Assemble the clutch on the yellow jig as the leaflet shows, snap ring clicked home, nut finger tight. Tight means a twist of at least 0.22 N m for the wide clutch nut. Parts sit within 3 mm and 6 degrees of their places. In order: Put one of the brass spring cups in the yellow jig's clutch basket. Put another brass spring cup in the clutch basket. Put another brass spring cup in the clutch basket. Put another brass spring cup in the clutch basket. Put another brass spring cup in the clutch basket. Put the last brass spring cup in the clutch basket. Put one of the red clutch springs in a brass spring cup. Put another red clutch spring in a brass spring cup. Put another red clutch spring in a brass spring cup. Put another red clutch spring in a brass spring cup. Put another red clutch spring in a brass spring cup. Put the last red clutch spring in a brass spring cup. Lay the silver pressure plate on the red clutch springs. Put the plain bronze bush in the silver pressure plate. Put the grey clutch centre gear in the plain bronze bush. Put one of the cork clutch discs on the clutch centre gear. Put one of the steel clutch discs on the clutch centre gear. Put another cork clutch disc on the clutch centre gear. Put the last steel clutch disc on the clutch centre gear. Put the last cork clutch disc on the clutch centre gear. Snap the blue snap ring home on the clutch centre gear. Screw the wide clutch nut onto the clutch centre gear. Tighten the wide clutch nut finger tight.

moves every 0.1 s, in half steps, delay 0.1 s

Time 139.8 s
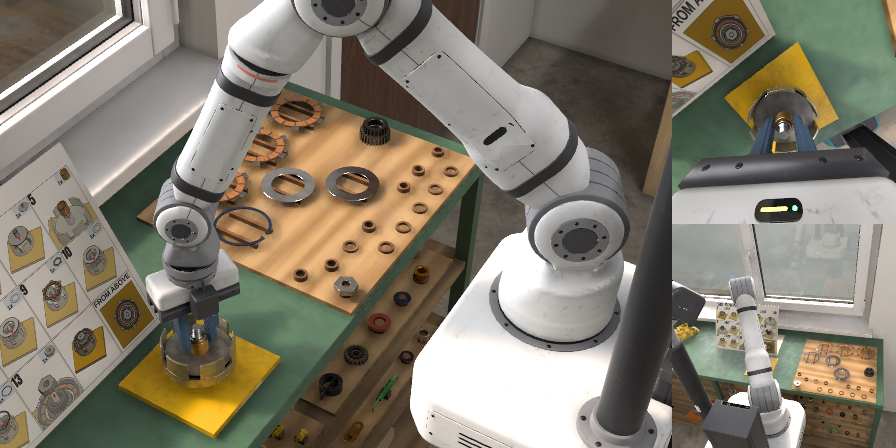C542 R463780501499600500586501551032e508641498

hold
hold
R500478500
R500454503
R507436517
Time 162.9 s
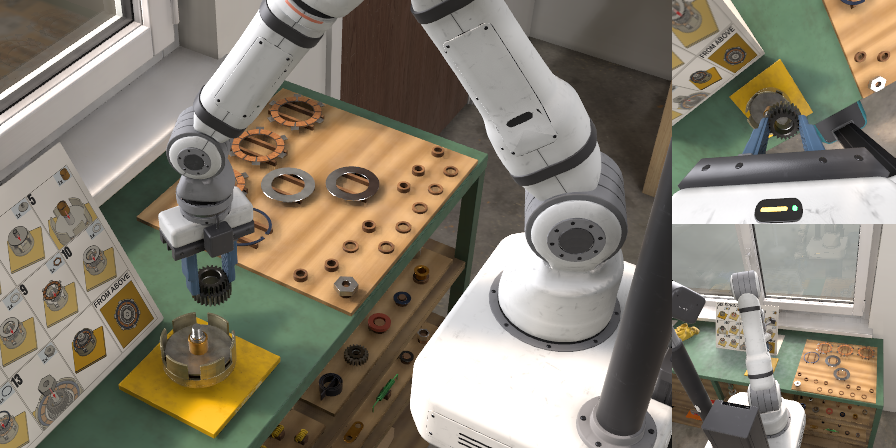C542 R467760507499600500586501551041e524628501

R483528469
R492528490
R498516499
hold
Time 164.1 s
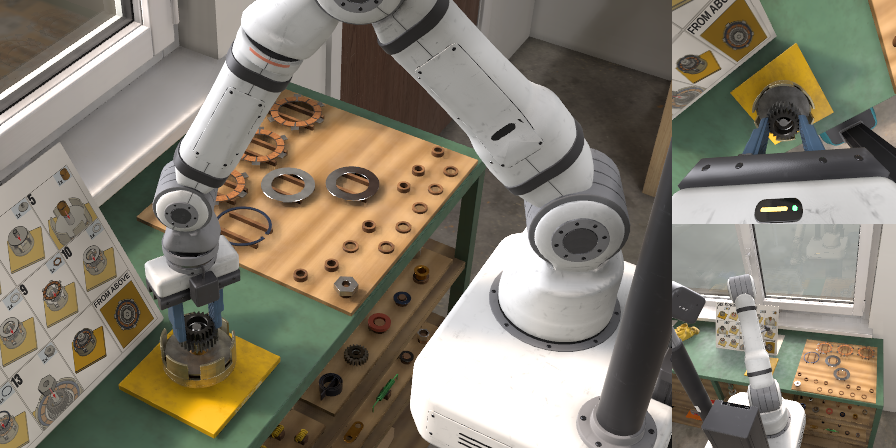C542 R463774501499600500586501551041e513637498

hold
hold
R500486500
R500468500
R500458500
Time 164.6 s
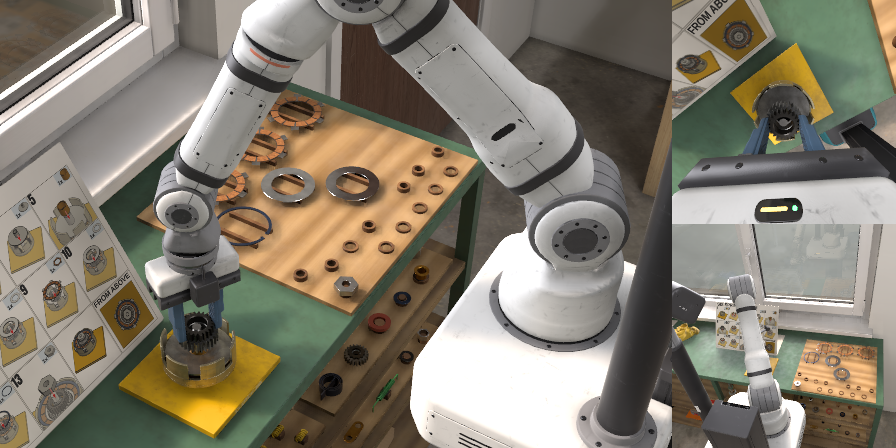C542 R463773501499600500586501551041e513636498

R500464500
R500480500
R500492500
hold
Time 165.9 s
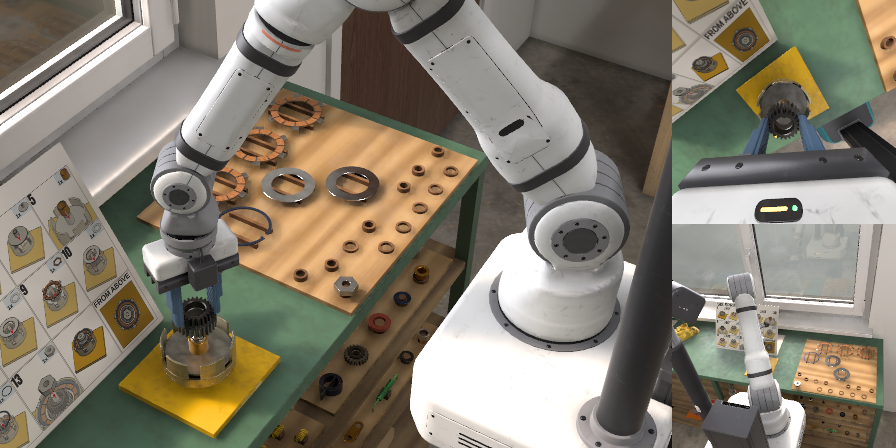C542 R463767501499600500586501551041e517633498

R500524500
R502516501
R500512500
R500506500
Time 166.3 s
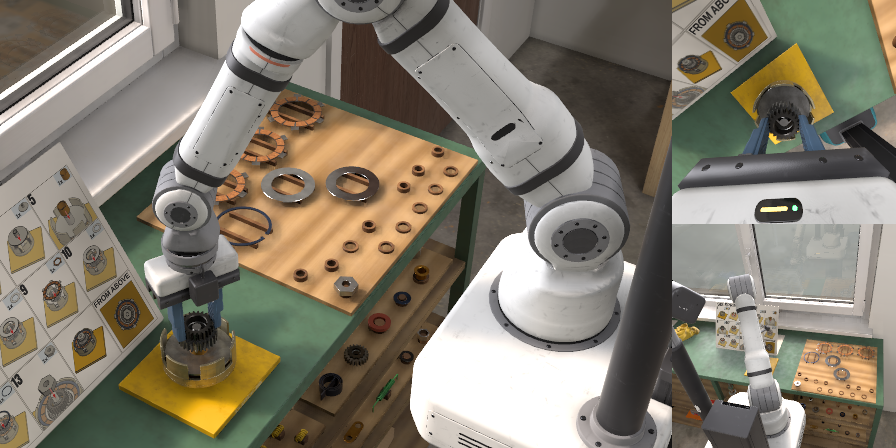C542 R463774501499600500586501551041e513637498

hold
hold
R500506500
R500516500
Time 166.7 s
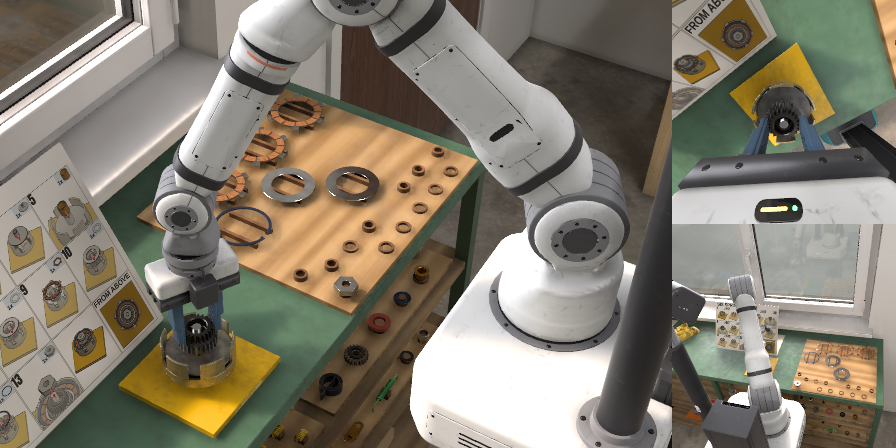C542 R463775501499600500586501551041e512637498

R500518500
R500516500500500500514
R500508500500500500510
hold
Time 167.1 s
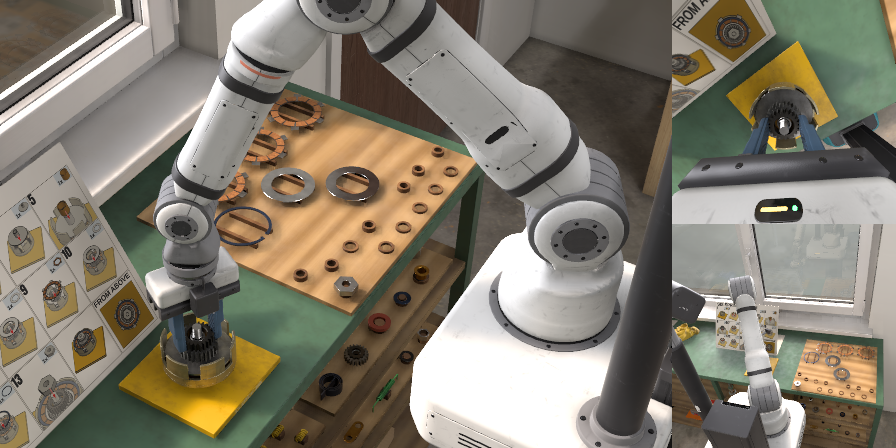C542 R463779501499600500586501551041e509640498

hold
hold
hold
R502480501
R500458503
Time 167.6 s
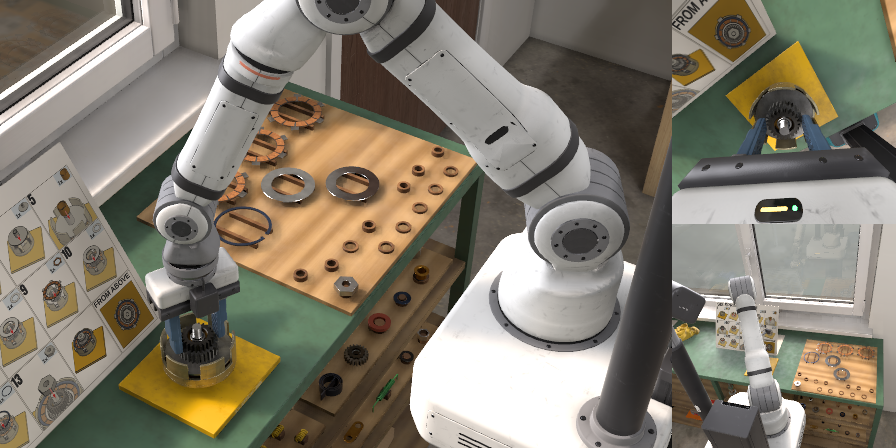C542 R463779501499600500586501551051e509640498

R500444517500506500500
R500446539500512500540
R498468569500520500540
R498494594500528500540
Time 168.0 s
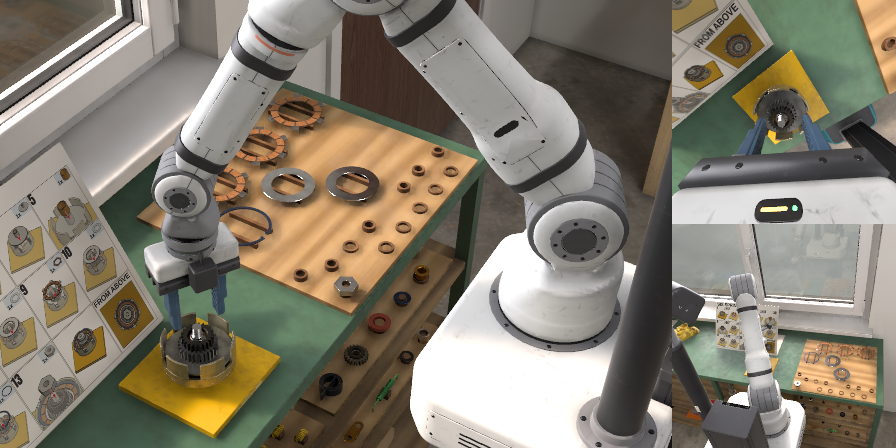C542 R463769505499600500588501547051e516634500

R497510605498532499540
R497512605500534500540
R498510604500532500534
R500512602501532498500
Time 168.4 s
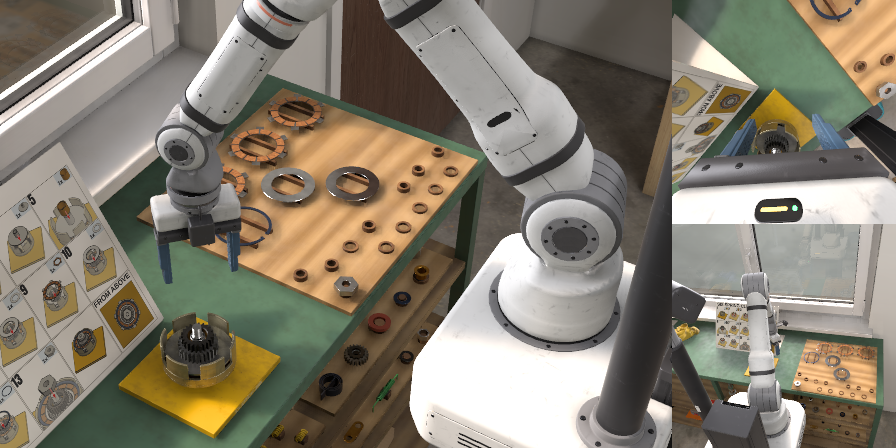C542 R462769526499600499596501526085e516636511

R498514604501532498500
R496512604502532501500
R498512604502532501500
R498512604502532501500
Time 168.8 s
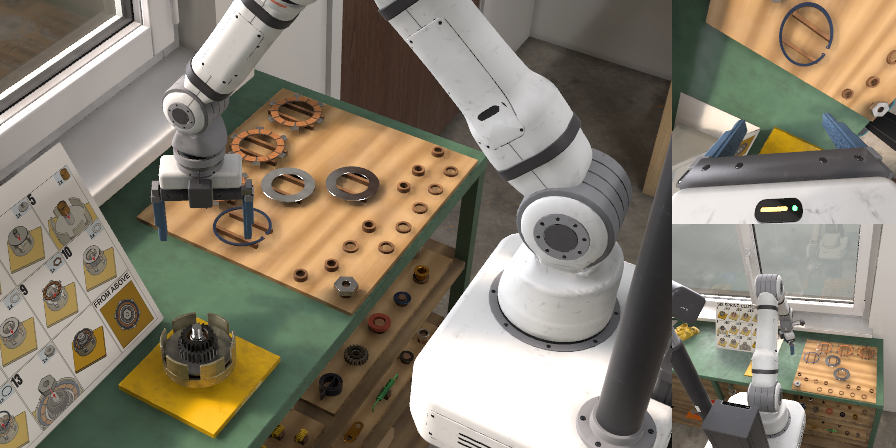C542 R462771548499600499600501503110e515641524

R497514605500532500500
R498514604500532500500
R498514604501532498500
R497512603503532500500
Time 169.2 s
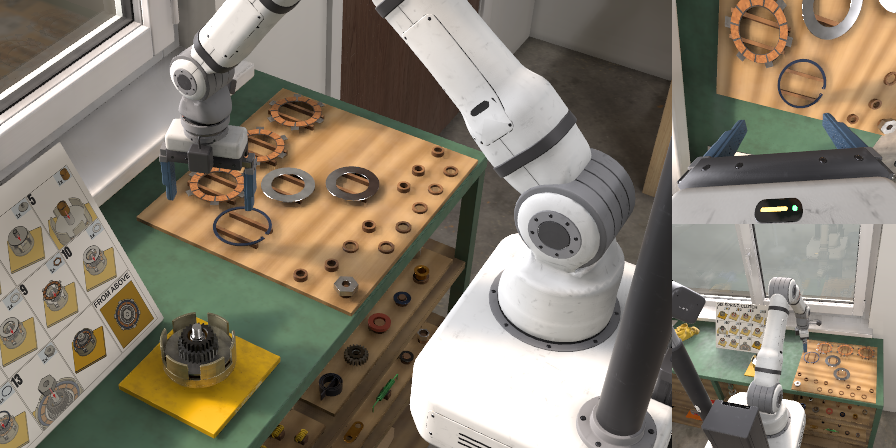C542 R462774570499600499598501479110e514648536

R497514603502532501500
R499516599502532501500
R498526579500524500500
R498538555500516500500
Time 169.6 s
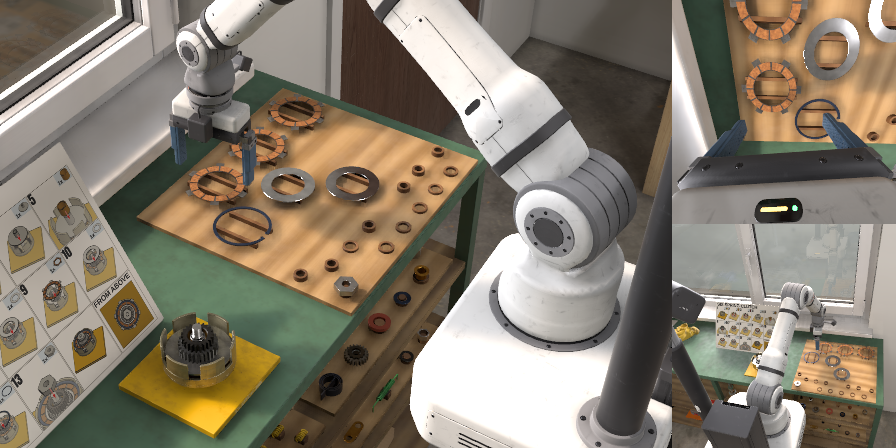C542 R461777590499600499591501459110e514657548

R499538529502508501500
R500530510502504501500
R500516500
hold
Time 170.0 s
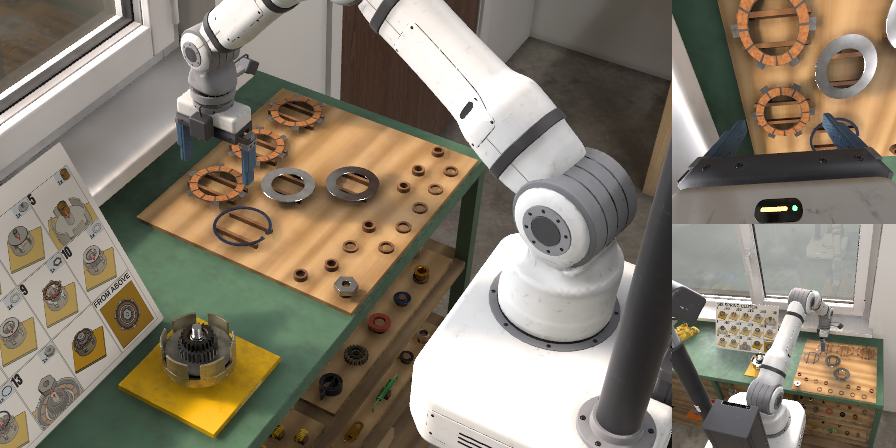C542 R461785600499600499586501449110e513665554

R500502500
hold
hold
R501500498
hold
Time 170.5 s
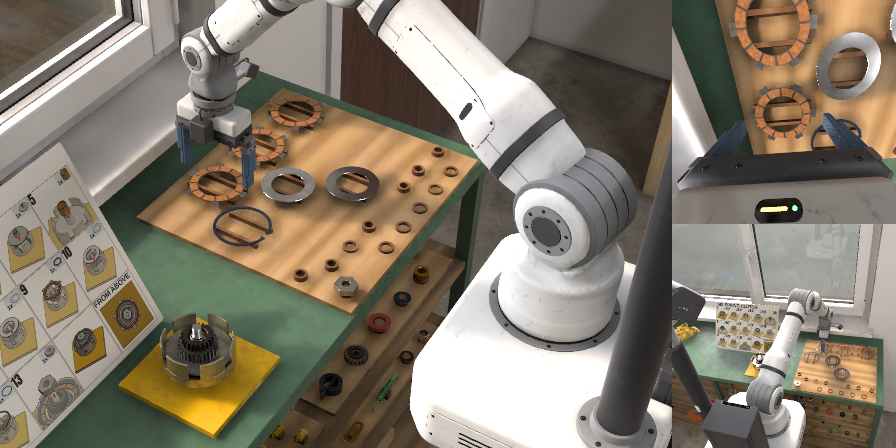C542 R461786600499600500586501449110e513665554

hold
R500512500502500504500
R501524498504500508500
R503526500504500508500
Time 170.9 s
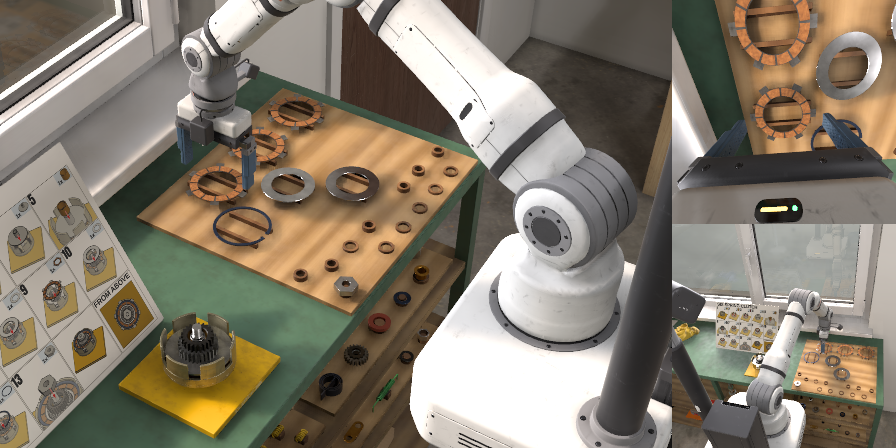C542 R461786600498600500586501449110e513666554

R503522500505500506500
R498516503
R493512503
R496508502496500495500
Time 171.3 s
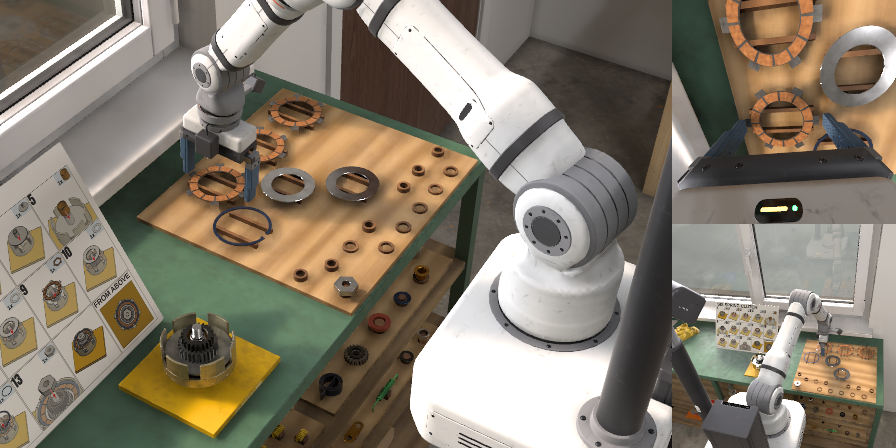C542 R461792600493600504586508449110e512667554

R500508500494500488500
R500506500494500491500
hold
hold
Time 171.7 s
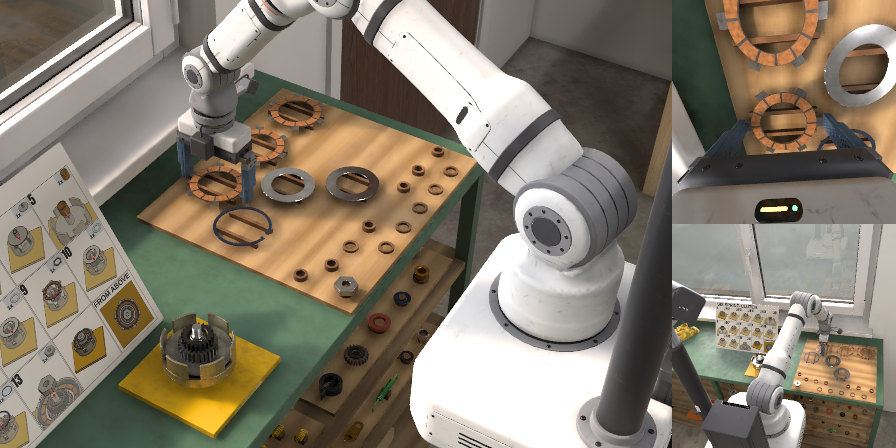C542 R460794600499600500586501449110e510671555

R500498500500500500492
R500500500
hold
hold
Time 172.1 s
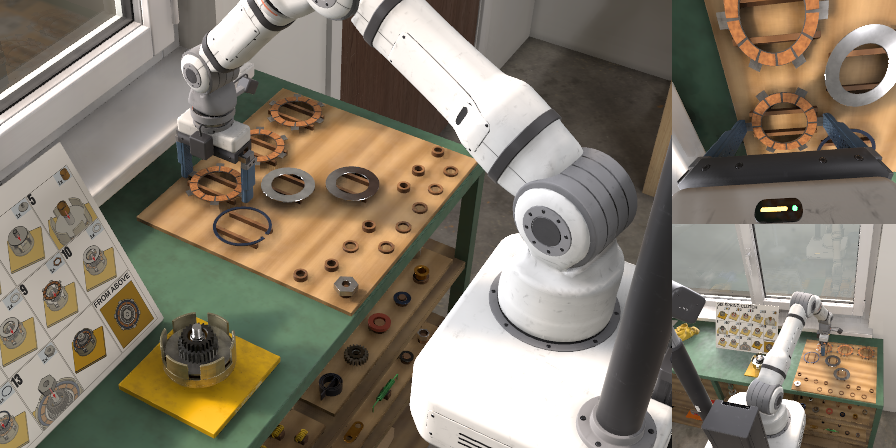C542 R460793600499600500586501449110e510671555

hold
hold
R500478500500500500494
R500454493500498500500
R500442461500488500500
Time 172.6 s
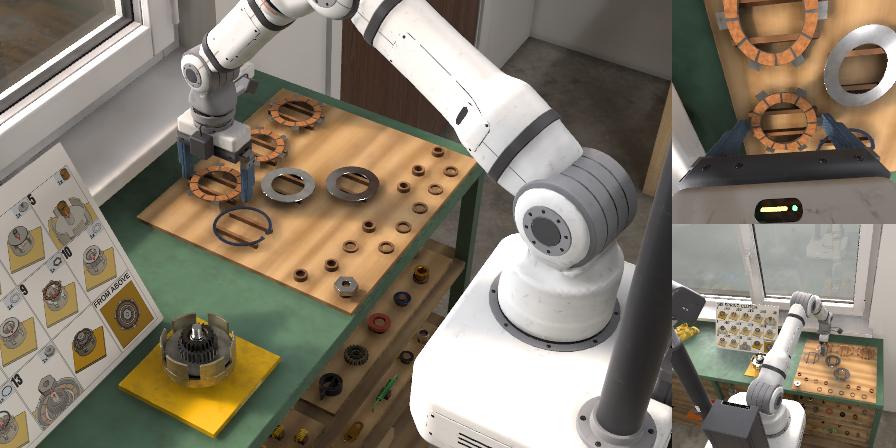C542 R461793600499600500586501449107e511670555

R501448425500478500500
R503460402500470500500
R504468393500468500500
R503474390500466500500
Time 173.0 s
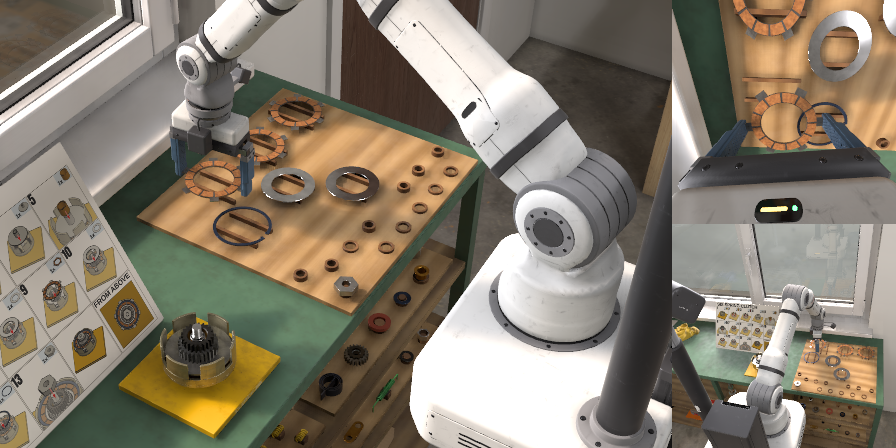C542 R461782590499600500591501459107e512657546

R502474389498466499500
R505474389498466499500
R503474390500466500500
R503474390500466500500
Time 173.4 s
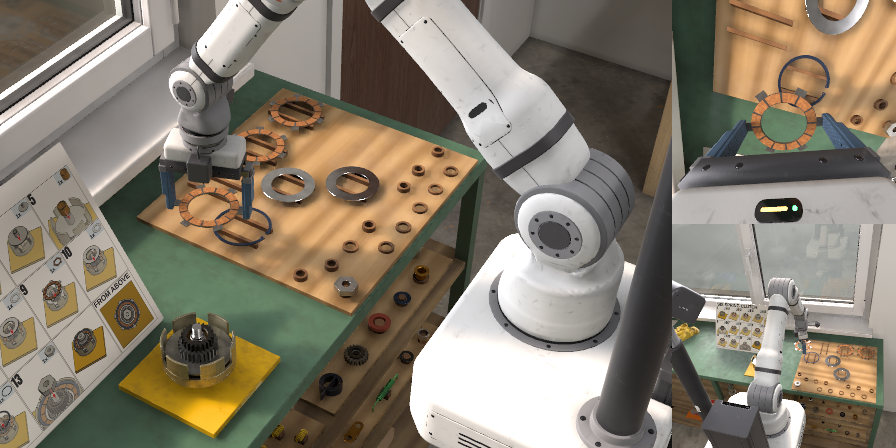C542 R461776563499600500599501486107e513647533

R502476389498468499500
R503478387498468499500
R503482387500466500500
R503486387500466500500
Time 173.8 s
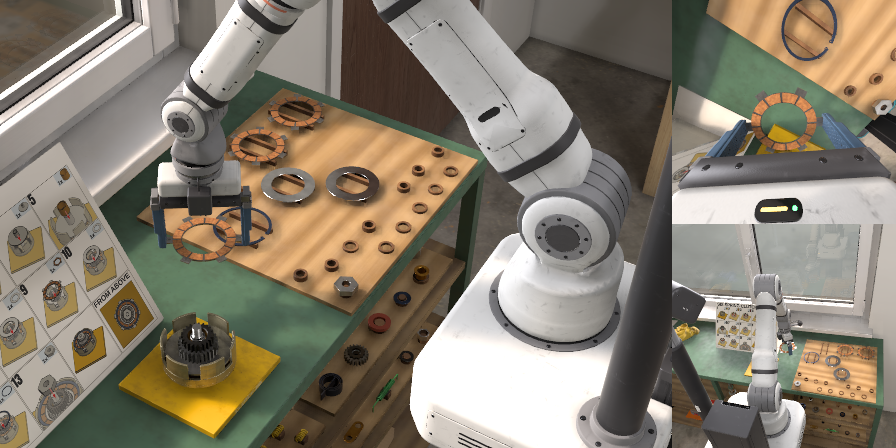C542 R462771539499600500599501511107e514639519

R505492389498466499500
R503496387498466499500
R502502392500466500500
R501518411500472500500
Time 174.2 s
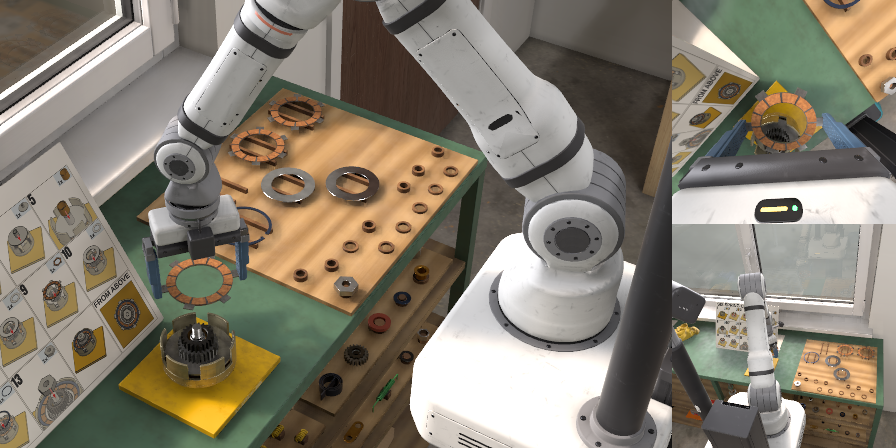C542 R462769518499600500594500533107e515635505

R503534436498480499500
R502540470497490500500
R501536491
R500520500
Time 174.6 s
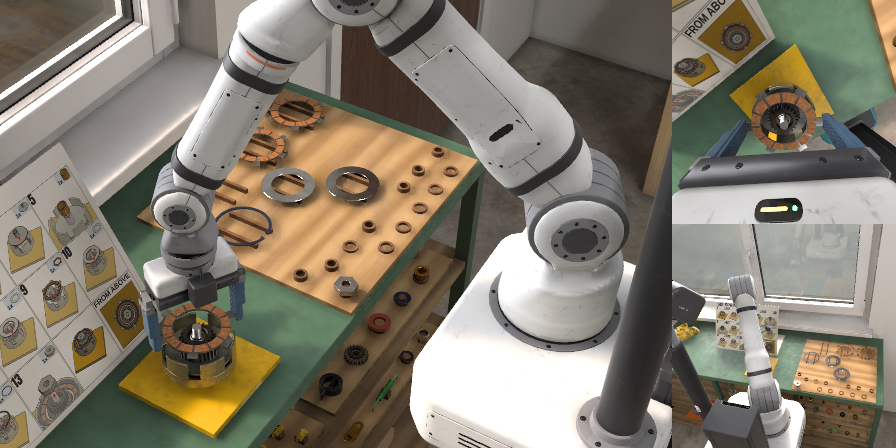C542 R463775501500600500587500550107e511638498

hold
hold
hold
R500504500
